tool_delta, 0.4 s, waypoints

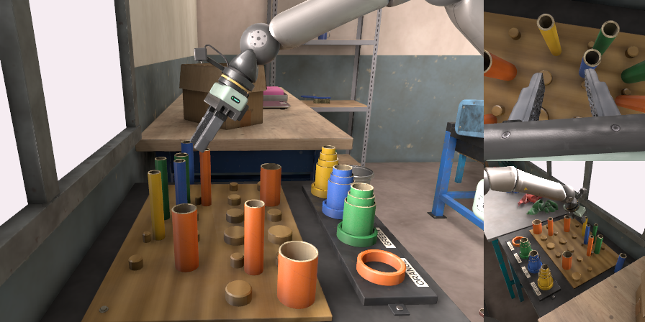R -84 176 690, -53 83 -16, -29 0 96, 43. Base. Camera 363, 0 30 95, 100 0 0

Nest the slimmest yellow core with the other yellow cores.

R571479556495498506500 B500500500
